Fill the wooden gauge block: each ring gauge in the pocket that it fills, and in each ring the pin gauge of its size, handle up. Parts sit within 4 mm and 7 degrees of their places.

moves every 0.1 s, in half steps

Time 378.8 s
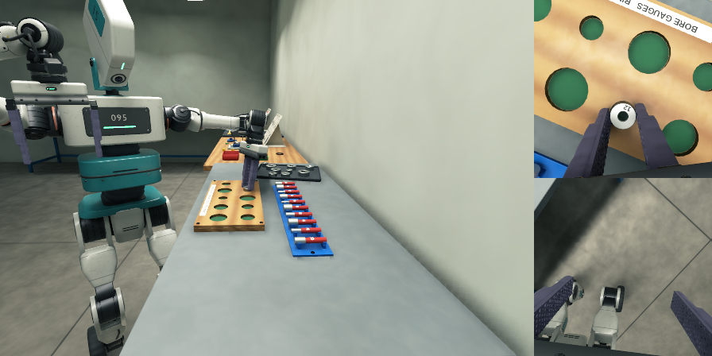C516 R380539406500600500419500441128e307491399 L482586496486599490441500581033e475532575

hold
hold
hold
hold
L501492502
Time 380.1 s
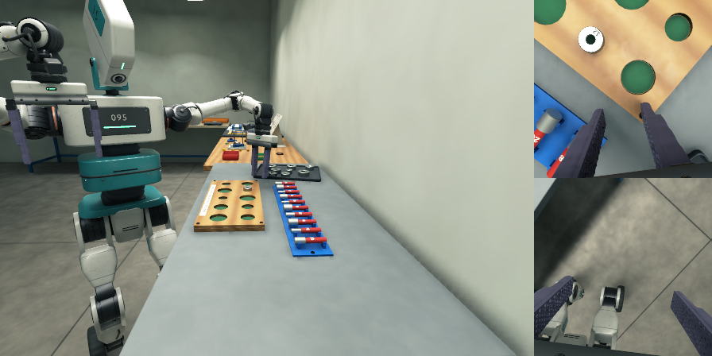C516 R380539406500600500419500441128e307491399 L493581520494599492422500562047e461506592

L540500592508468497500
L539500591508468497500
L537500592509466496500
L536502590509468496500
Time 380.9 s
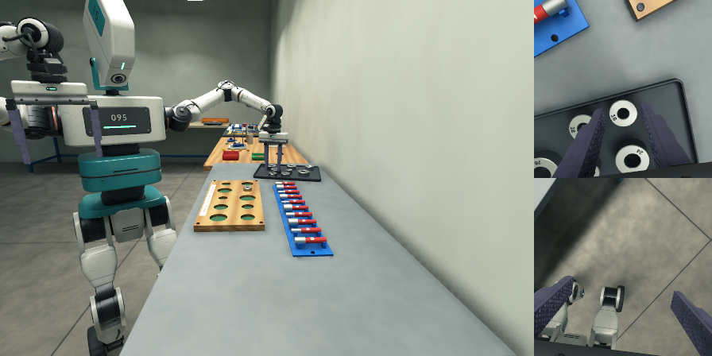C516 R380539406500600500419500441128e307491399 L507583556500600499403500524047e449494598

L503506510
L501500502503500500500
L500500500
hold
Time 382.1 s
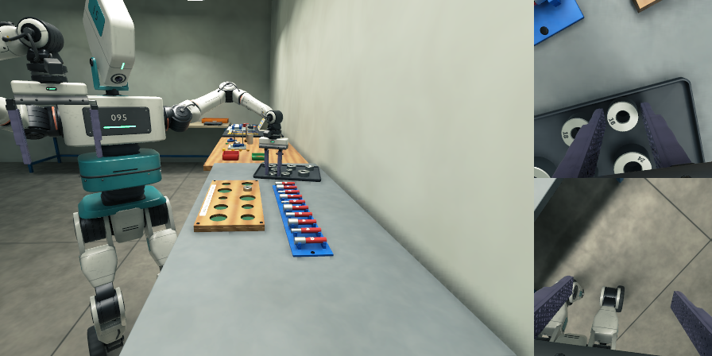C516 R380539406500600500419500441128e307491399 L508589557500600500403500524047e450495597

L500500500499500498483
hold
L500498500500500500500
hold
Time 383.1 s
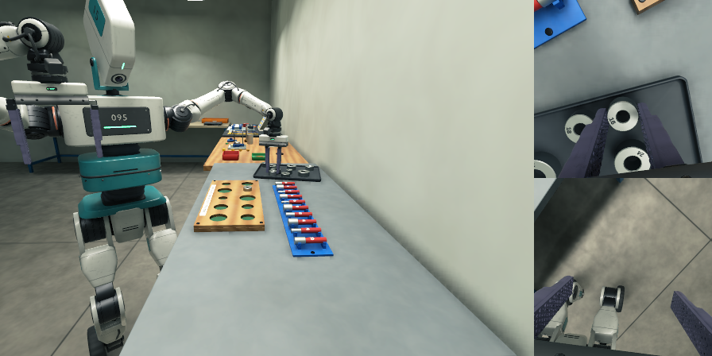C516 R380539406500600500419500441128e307491399 L508585557500600500403500524039e449494598

L492462461
L485478432
L481490405e539524482
L477498393
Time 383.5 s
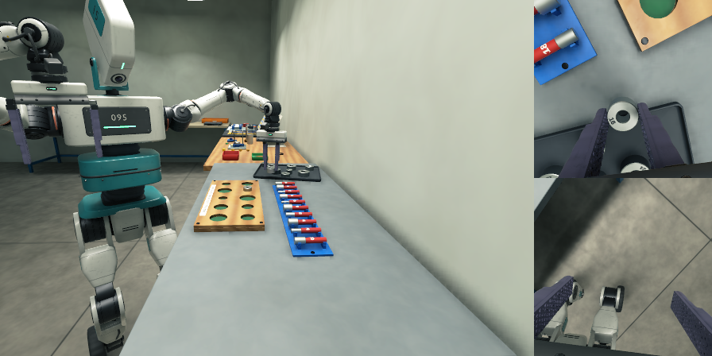C516 R380539406500600500419500441128e307491399 L505579543500600501403500524039e454495595

L478500392
L477500390
L476500392
L478500402
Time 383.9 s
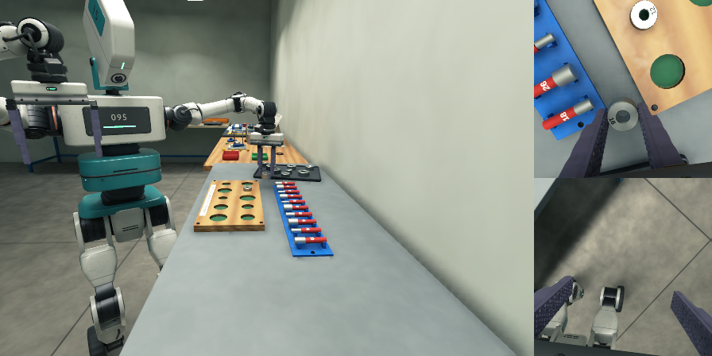C516 R380539406500600500419500441128e307491399 L499579519500600501403500525039e467510586

L482500414e554654431
L484500413e545632405
L479498399500500500500e539588390
R499500498 L474498390e533542392
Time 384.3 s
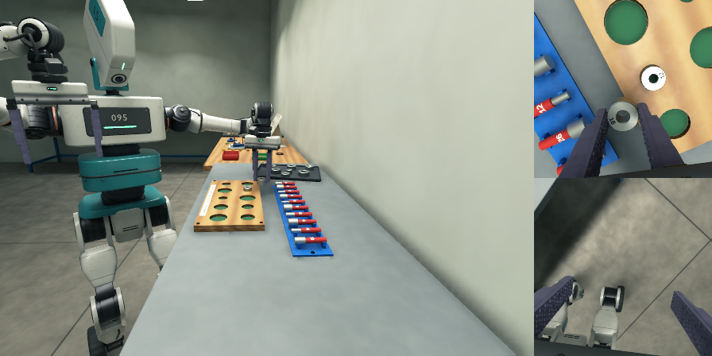C516 R380539406500600500419500441128e307491399 L495579499500600501403499524039e478538567

L476498389e526514397
L477498390e519500404
L476498392e515484408
L477500393e510474411
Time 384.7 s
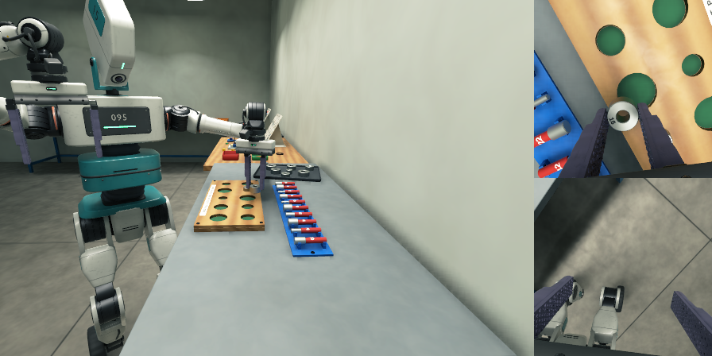C516 R380539406500600500419500441128e307491399 L490579475500600501403499524039e482538544

L478502395e504468418
L481506410e500468428
L486514441e498478457
L492516469e499490481
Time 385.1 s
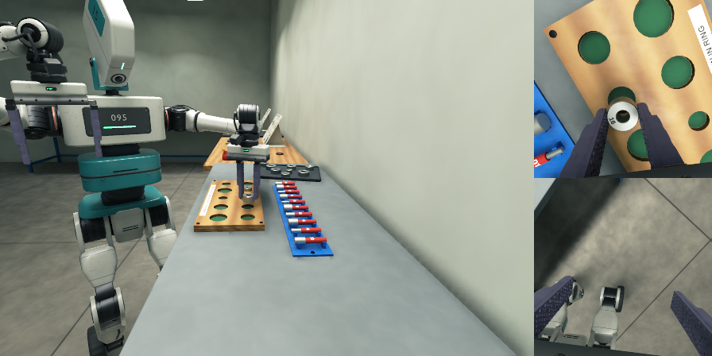C516 R380539406500600500419500441128e307491399 L486581457500600501403500524039e483532528

L496510488e500496500
hold
hold
hold
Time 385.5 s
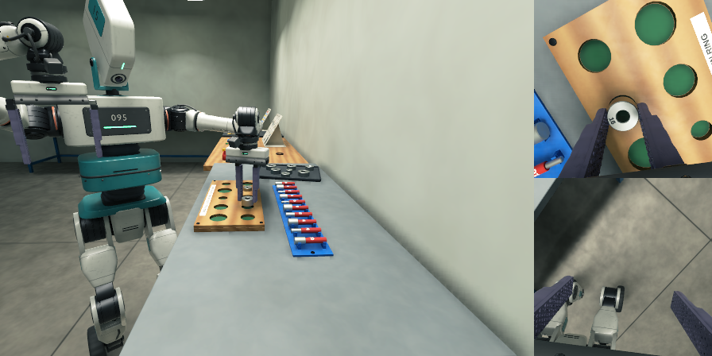C516 R380539406500600500419500441128e307491399 L485582455500600500403500524039e483532528

L500502500
L501506502
L501508502
L501508502
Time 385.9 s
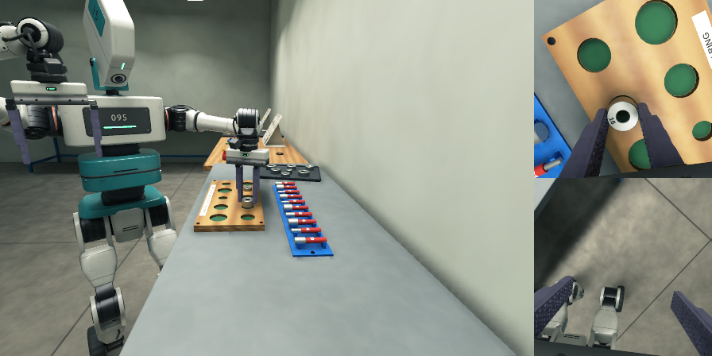C516 R380539406500600500419500441128e307491399 L486583455500600500403500524039e483532528

L500510500
L500510500
L500508500
L500508500
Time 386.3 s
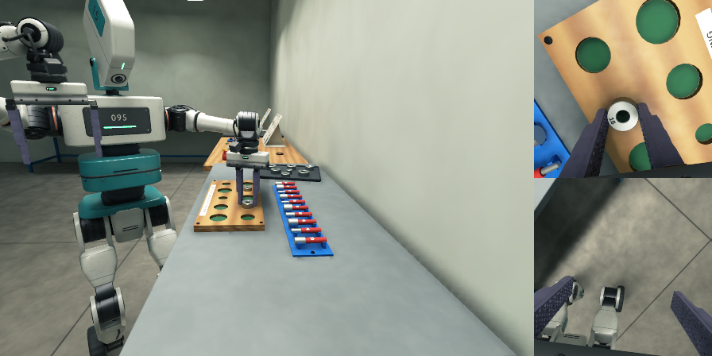C516 R380539406500600500419500441128e307491399 L486586455500600500403500524039e482533529

L500508500
hold
hold
R500500500 L500502500500500500510
hold
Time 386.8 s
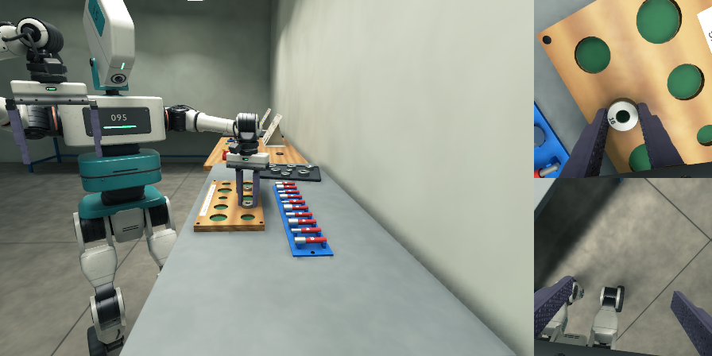C516 R379539406500600500419500441128e307491399 L486587455500600500403500524039e482533529

hold
hold
hold
hold
L500492503
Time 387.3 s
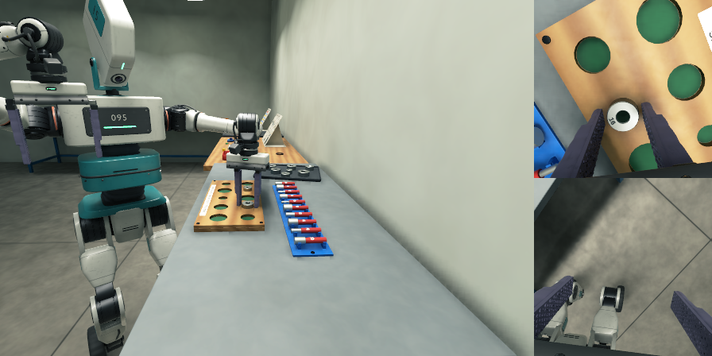C516 R379539406500600500419500441128e307491399 L486587455500600500403500524049e482533529

L503478508
L510470525
L521474556
L530482582500500500506
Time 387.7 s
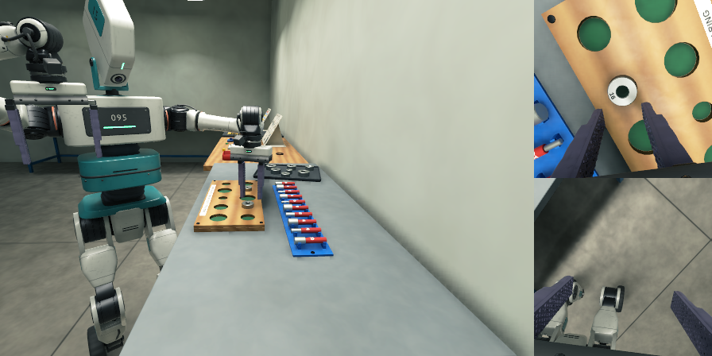C516 R379539406500600500419500441128e307491399 L489581464500600500403500524049e483531535

L534492594
L536498600
L536500600
L537500602
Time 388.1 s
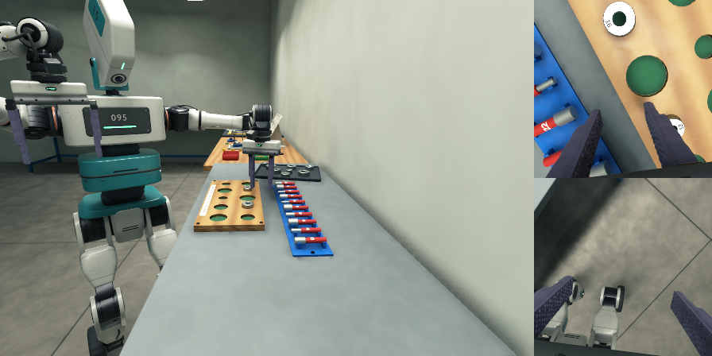C516 R379539406500600500419500441128e307491399 L497581485500600500403500524055e482529555

L537500602
L537500599
L536500600
L536500600
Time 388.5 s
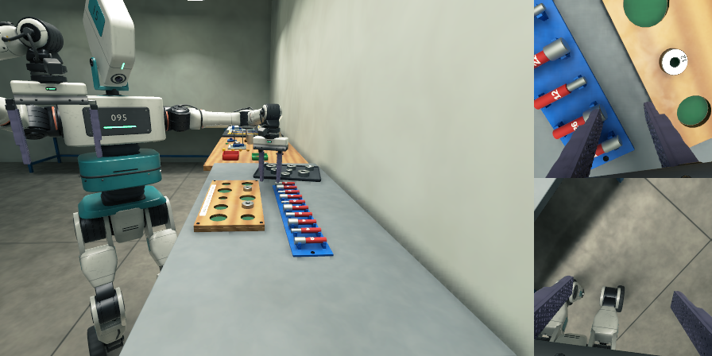C516 R379539406500600500419500441128e307491399 L505581508500600500403500524055e476526574

L536500600
L536500600
L537500602
L538500601
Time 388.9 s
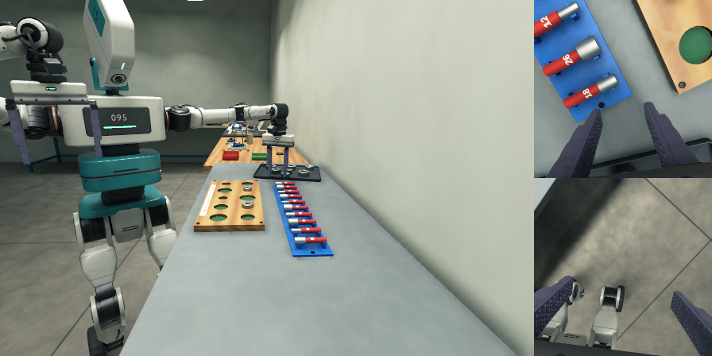C516 R379539406500600500419500441128e307491399 L513581530500600500403500524055e468520587

L538500601
L536500597e470492534
L534502594
L529506580
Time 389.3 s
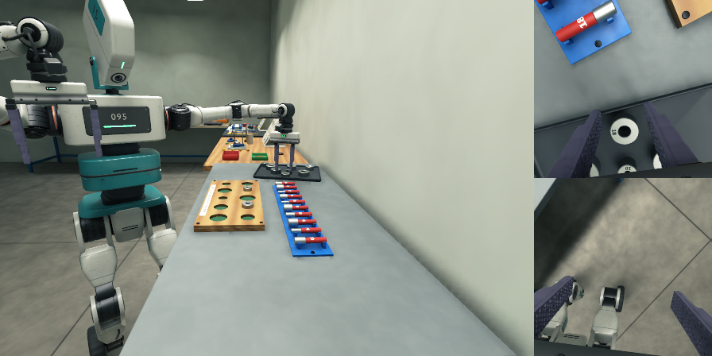C516 R379539406500600500419500441128e307491398 L521581551500600500403500524055e461518595

L520514558
L512514533
hold
hold
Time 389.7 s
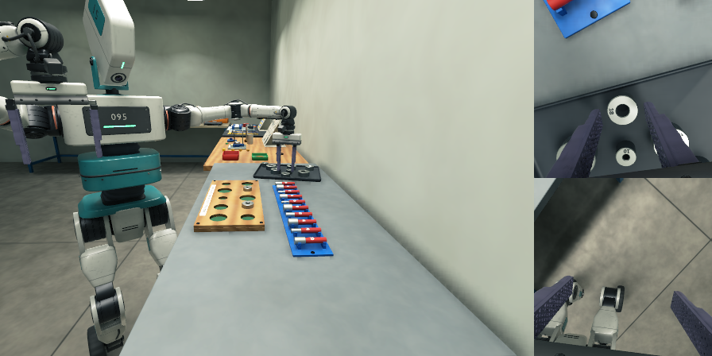C516 R379539406500600500419500441128e307491398 L523583557500600500403500524055e459517597

hold
L502512499
L502526499
L500528500
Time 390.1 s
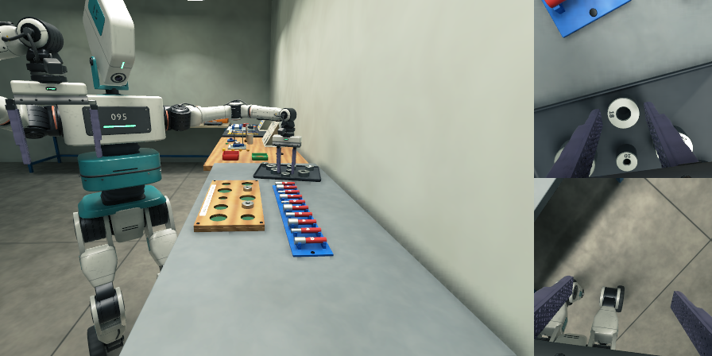C516 R379539406500600500419500441128e307491398 L523587557500600500403500524055e459517596

L500520500
L500510500
hold
hold
L500500500500500500478
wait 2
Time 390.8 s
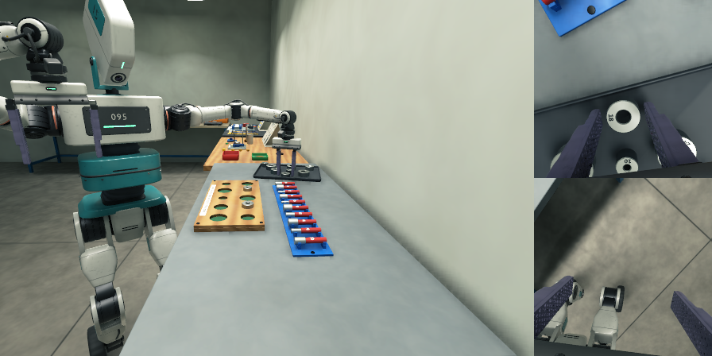C516 R379539406500600500419500441128e307491398 L523589557500600500403500524055e459517596

hold
hold
hold
L500496500
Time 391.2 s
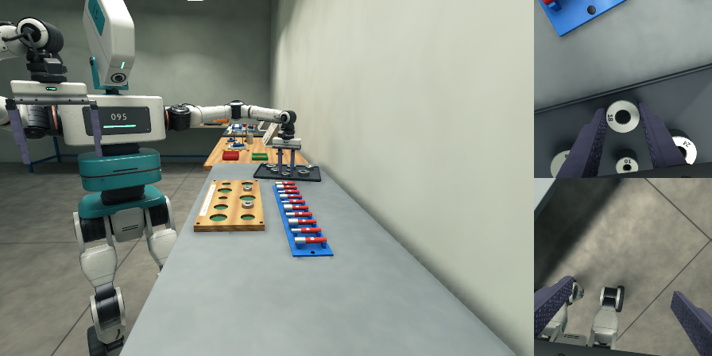C516 R379539406500600500419500441128e307491398 L523589557500600500403500524042e459517596

L499478498
L498458494
L492448469
L484450440
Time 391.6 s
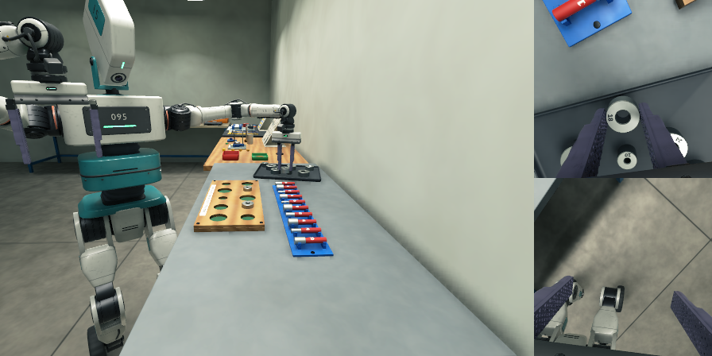C516 R379539406500600500419500441128e307491398 L522580552500600500403500524042e460517596

L477466418
L472482404
L469494396
L469498396
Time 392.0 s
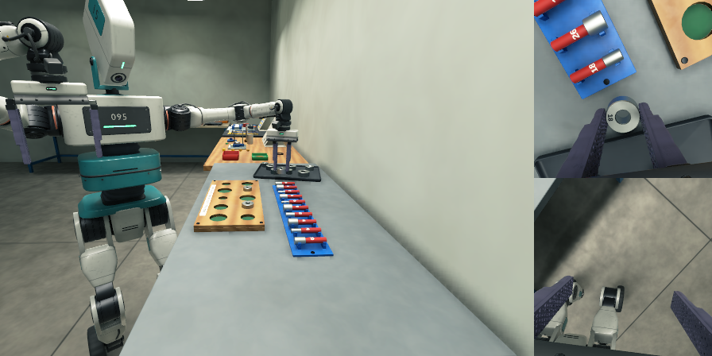C516 R380539406500600500419500441128e307491398 L516577531500600501403500524042e467519589

L469500396
L469500396
L469498396
L469498396
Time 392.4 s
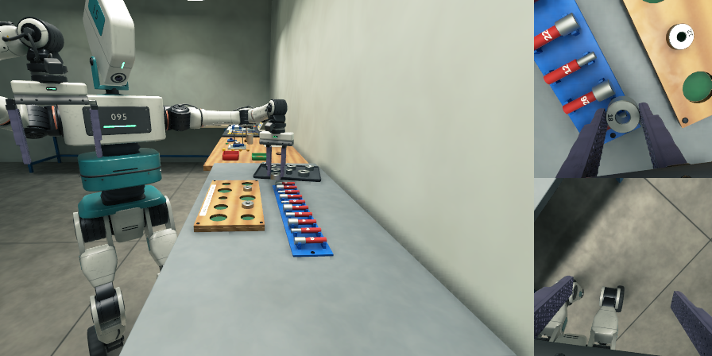C516 R380539406500600500419500441128e307491399 L509577508500600501403500524042e475524576

L469500396
L471500395
L471498395
L469498396
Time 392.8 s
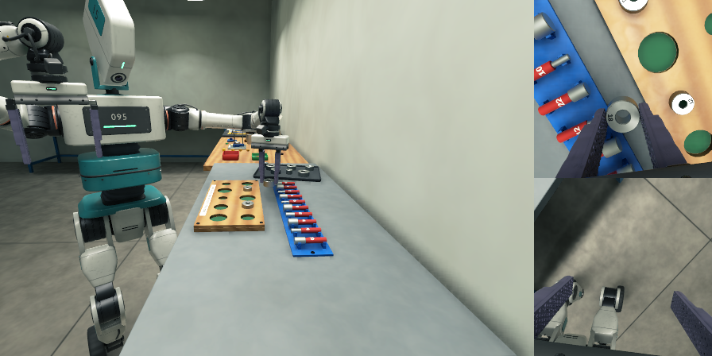C516 R380539406500600500419500441128e307491399 L502577486500600501403500524042e482529557

L470500398e514504411
L469498396
L469498396
L469500396e495496405
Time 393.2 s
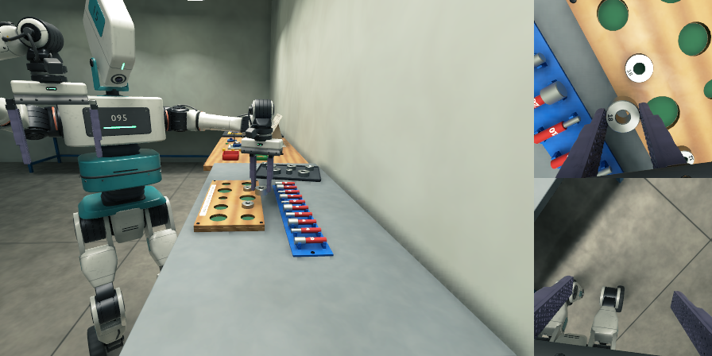C516 R380539406500600500419500441128e307492399 L495577463500600501403499524042e484530536

L470500398e490482408
L470498398
L473504401
L474514410
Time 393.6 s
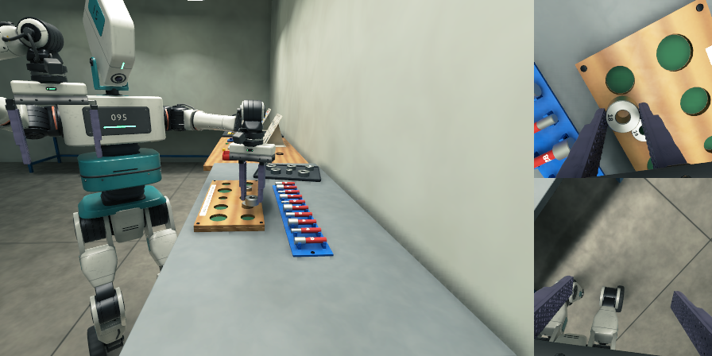C516 R379539406500600500419500441128e307491399 L490577444500600501403499524042e480527515

L483524439
L492528469
L499518491
hold
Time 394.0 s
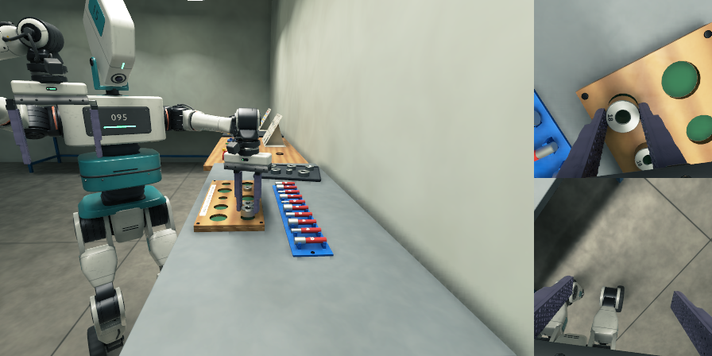C516 R380539406500600500419500441128e307491399 L487583435500600500403500524042e477528508

L500498500
hold
L500500500
L500504500
L500508500
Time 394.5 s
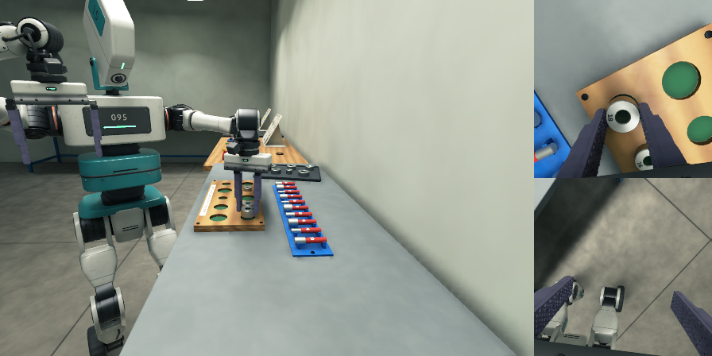C516 R380539406500600500419500441128e307491399 L487583435500600500403500524042e477529508

L498510501
L498508501
L500508500
L500510500
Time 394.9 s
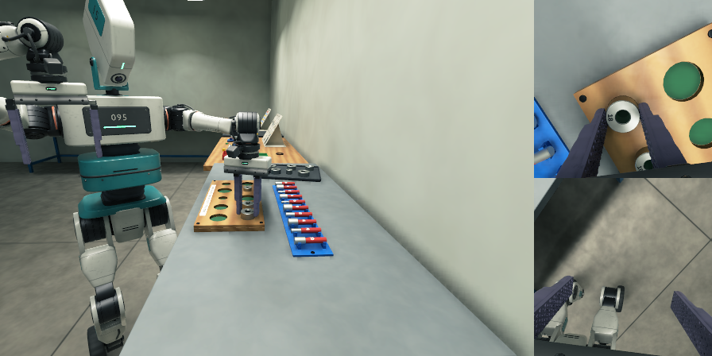C516 R379539406500600500419500441128e307491399 L487585435500600500403500524042e477530508

L500510500
L500508500
L500504500
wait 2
L500502500500500500510
hold
